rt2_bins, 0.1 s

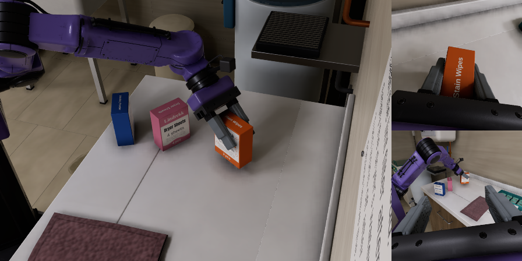R 426 -91 309, -3 100 -7, 98 4 19, 94. L 501 606 90, 75 20 -63, 25 -97 -1, 41. Camera 1109 253 734, -69 29 -66, 43 90 -5

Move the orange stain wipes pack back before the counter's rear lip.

0 128 128 128 128 128 128 0 128 128 129 128 128 128 149
